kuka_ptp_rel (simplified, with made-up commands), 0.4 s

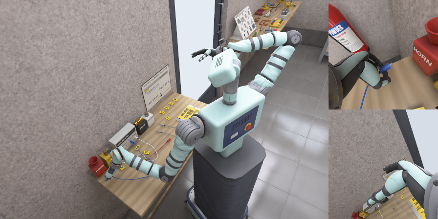R joints 10 136 40 138 -102 25 -22, 308 -52 591, 23 95 -23, 95 -27 -16, 81, tips 13 -10 103, 18 89 104, 3 90 105. L joints 1 25 41 97 29 -111 122, 282 652 70, 35 5 -93, 48 -87 13, 3, tips 15 -29 90, 15 -51 91, 6 -38 53. Torso joints 385. Base. Camera -518 622 1186, 66 -33 -67, -54 -83 -11

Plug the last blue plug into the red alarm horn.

L: PTP_REL {A1 -0.01, A2 4.02, A3 -3.77, A4 -8.83, A5 1.10, A6 11.60, A7 -7.54}
L: GRIP(0.0)
